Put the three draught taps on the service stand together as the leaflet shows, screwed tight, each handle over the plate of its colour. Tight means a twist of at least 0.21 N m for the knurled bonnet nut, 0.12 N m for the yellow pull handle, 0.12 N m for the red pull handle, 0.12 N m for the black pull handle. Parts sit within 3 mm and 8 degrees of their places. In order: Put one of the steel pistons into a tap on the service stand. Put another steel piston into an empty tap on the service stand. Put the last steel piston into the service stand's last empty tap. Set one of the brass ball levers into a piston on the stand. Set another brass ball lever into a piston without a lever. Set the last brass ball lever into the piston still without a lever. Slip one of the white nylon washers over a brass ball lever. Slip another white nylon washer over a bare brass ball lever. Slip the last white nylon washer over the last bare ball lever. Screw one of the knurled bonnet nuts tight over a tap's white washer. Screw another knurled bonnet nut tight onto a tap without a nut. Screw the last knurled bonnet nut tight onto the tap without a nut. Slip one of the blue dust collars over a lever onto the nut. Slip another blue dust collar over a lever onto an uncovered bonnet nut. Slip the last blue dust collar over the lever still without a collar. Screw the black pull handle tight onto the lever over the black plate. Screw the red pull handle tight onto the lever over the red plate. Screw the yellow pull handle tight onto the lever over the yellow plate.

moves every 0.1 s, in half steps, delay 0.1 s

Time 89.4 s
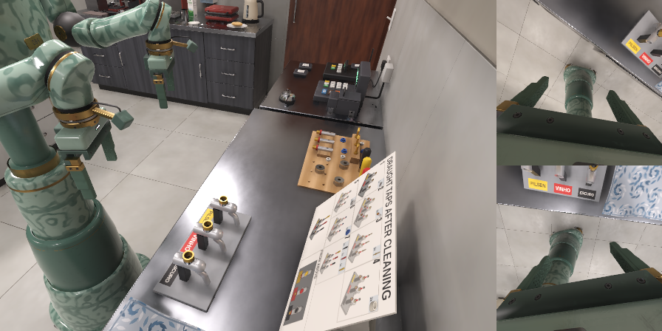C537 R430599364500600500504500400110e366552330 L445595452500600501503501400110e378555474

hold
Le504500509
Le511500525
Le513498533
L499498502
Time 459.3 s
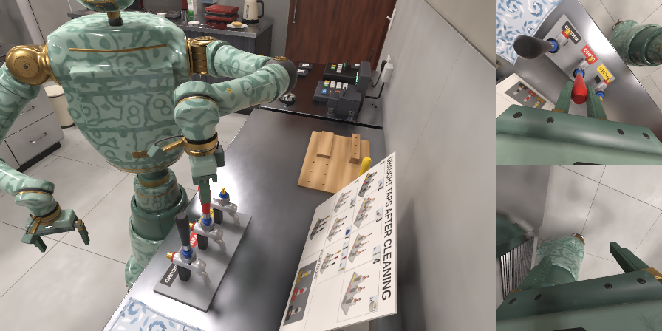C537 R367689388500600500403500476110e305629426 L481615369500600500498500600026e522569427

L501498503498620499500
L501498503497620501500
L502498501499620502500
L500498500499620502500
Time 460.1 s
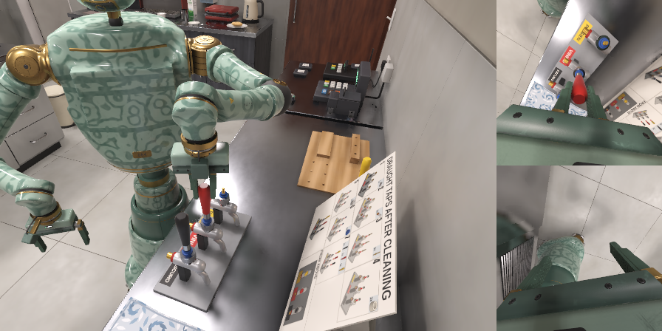C537 R367689388500600500403500476110e305629426 L481615369500600500599500483026e519583425

L501498503499620502500e500500500
L499498502499622502500e498504499
L499498502499596502500e500504500
L499498502499550502500
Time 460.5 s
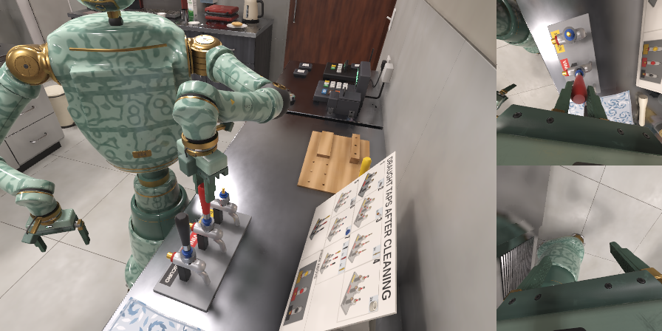C537 R367689388500600500403500476110e305629426 L481615369500600500556500417026e519583425

hold
hold
hold
L499500502500502500515
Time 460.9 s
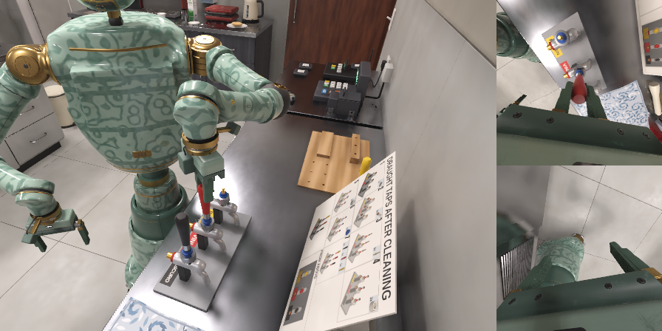C537 R367689388500600500403500476110e305629426 L481615369500600500551500414026e520584425

hold
hold
hold
L500488500
L502468501500498500500
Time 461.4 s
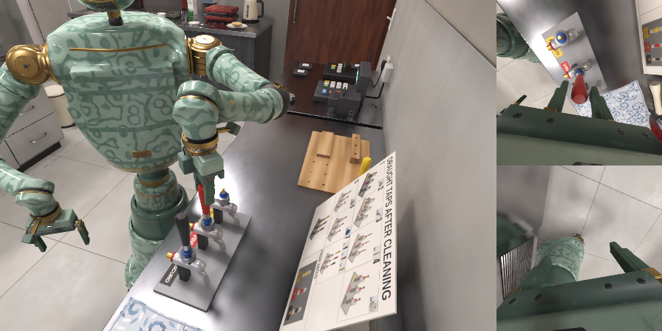C537 R367689388500600500403500476110e305629426 L481615369500600500550500414041e520584425

L514446508500480500500
L532432521500448500500
L553440532500418500500
L565468539502398501500
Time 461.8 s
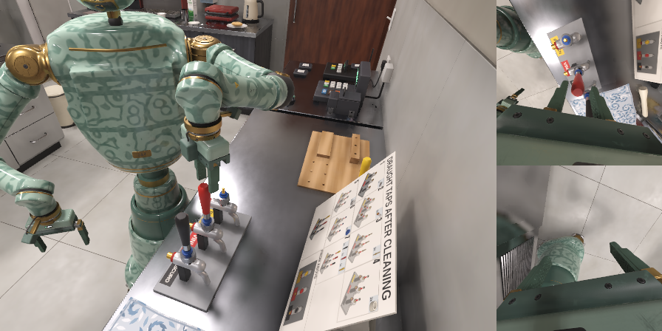C537 R367689388500600500403500476110e305629426 L484605371500600499565500424041e523574427

L571494540502390501504
L571508540502388501500
L572512543503386499497
L572514543503386499500
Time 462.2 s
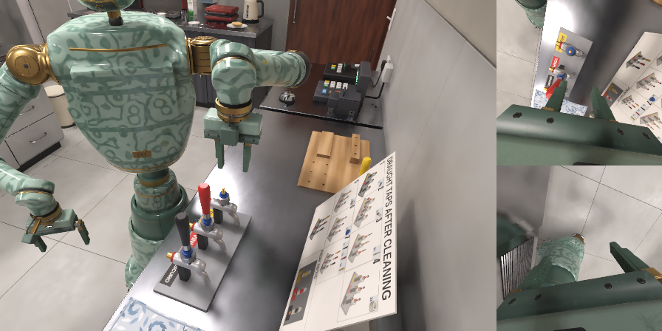C537 R367689388500600500403500476110e305629426 L498603379499600499600501492045e533566440

L572516543502386501500
L570516542502388501500
L570514542503388499500
L573514541503386499500
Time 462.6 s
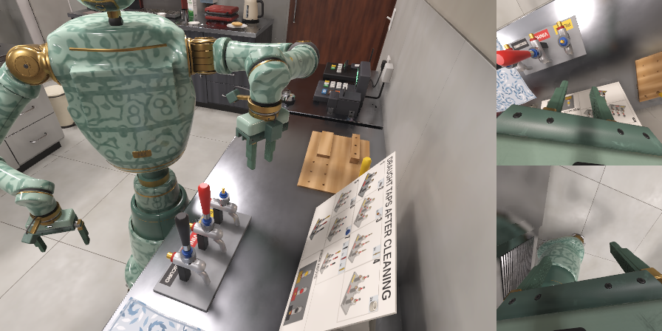C537 R367689388500600500403500476110e305629426 L513606389499600500572501569042e541564454

L573516541503386499500
L570516542503388499500
L570514542503386499500
L570514542503386499500
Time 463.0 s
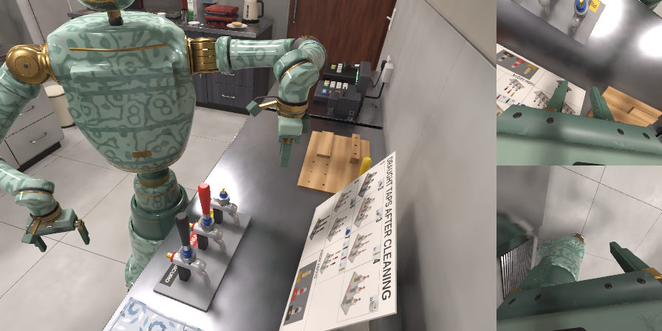C537 R367689388500600500403500476110e305629426 L529610398499600500497500600042e545564467

L572516543503386499500
L572516543501388498500
L571516540501388498500
L570516542503388499500
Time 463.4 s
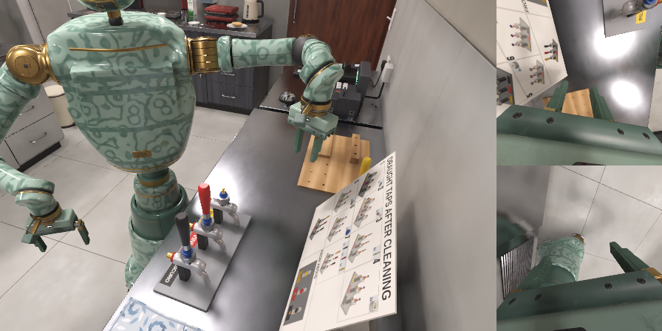C537 R367689388500600500403500476110e305629426 L544613407499600500423499564042e547567478

L570516542503386499500
L570516542502386501500
L571514540502388501500
L572514543503388499500
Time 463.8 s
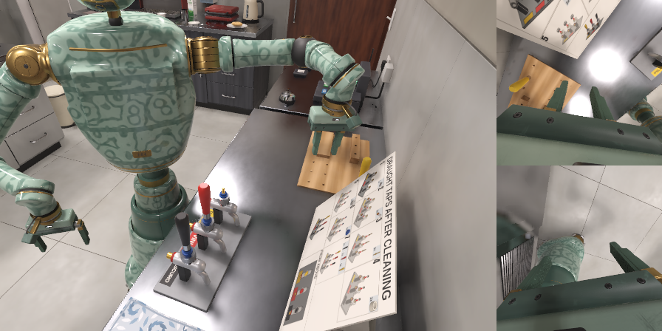C537 R367689388500600500403500476110e305629426 L559617416498600500401498486042e548569486

L570516542503386499500
L570516542503386499500
L576516545501408498500
L584518550501442498500
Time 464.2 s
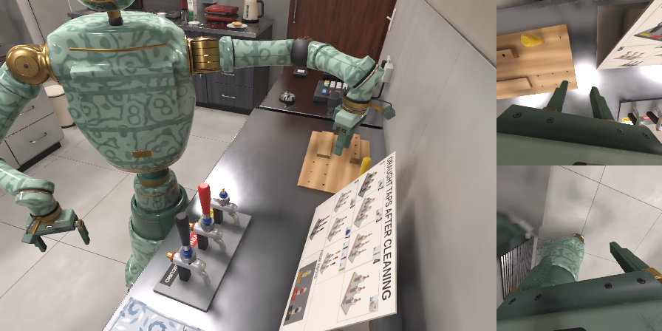C537 R367689388500600500403500476110e305629426 L576621426498600500452499412042e548572492

L590524551501474498500
L594532554501492498500
L585542548
L570554542e503500479
